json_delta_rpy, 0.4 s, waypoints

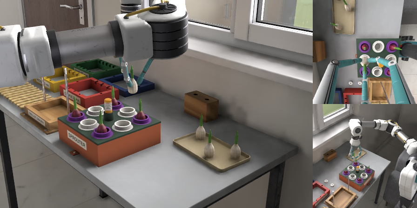R 562 -45 193, 0 0 -100, -87 48 0, 22, tips 0 -17 199, 14 9 199, -16 9 199. Base. Camera -128 -1004 605, 59 72 -38, 78 -63 0

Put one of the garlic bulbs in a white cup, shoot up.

{"arm": {"position": {"x": -61.5, "y": 85.3, "z": -42.5}, "rotation": {"roll": 0.4, "pitch": 0.4, "yaw": 0.4}, "grip": 0.04, "thumb": {"thumb_x": 0.0, "thumb_y": 5.0, "thumb_z": -1.3}, "index": {"index_x": -8.0, "index_y": -4.8, "index_z": -2.7}, "middle": {"middle_x": 7.6, "middle_y": -4.6, "middle_z": -2.6}}, "base": {"forward": 0.1, "left": 0.0, "turn_left": 0.0}}
